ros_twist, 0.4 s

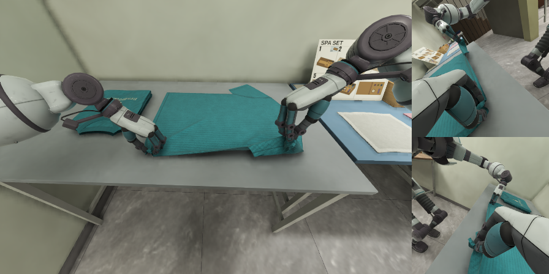R 563 -241 933, -19 0 -98, -1 100 0, 0, tips 23 49 154, 30 63 154, 11 62 155. L 580 228 821, 0 -1 -100, 0 100 -1, 20, tips 22 -40 152, 30 -80 154, 6 -81 154. Base. Head 2 46. Camera 260 3 1223, 70 3 -72, 4 -100 0

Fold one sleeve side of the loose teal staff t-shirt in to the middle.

right_twist: {linear: {x: 0.000, y: 0.000, z: 0.000}, angular: {x: 0.00, y: 0.00, z: 0.00}}
right_gripper: {position: 0.000}
right_thumb: {thumb_x: 0.000, thumb_y: 0.000, thumb_z: 0.000}
right_index: {index_x: 0.000, index_y: 0.000, index_z: 0.000}
right_middle: {middle_x: 0.000, middle_y: 0.000, middle_z: 0.000}
left_twist: {linear: {x: 0.001, y: -0.008, z: -0.001}, angular: {x: 0.00, y: 0.00, z: 0.00}}
left_gripper: {position: 0.001}
left_thumb: {thumb_x: 0.000, thumb_y: -0.018, thumb_z: -0.005}
left_index: {index_x: 0.000, index_y: 0.012, index_z: -0.003}
left_middle: {middle_x: 0.000, middle_y: 0.011, middle_z: -0.002}
cmd_vel: {linear: {x: 0.000, y: 0.000}, angular: {z: 0.000}}
head: {pan: 0.00, tilt: 0.00}
